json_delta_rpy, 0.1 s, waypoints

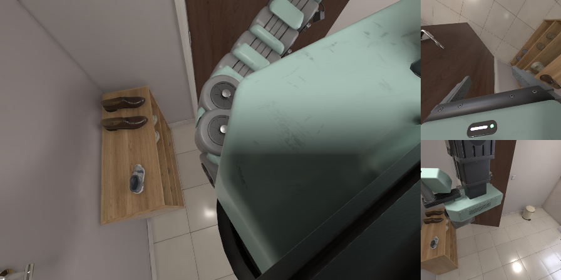R -357 -459 1293, 2 -29 -96, 91 40 -10, 110. Base. Head -122 67. Camera 189 -50 1727, -21 -34 -92, -85 52 0

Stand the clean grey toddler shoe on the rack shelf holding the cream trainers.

{"arm": {"position": {"x": 0.9, "y": -0.5, "z": -22.0}}, "base": {"forward": -0.1, "left": -0.4, "turn_left": 0.0}}
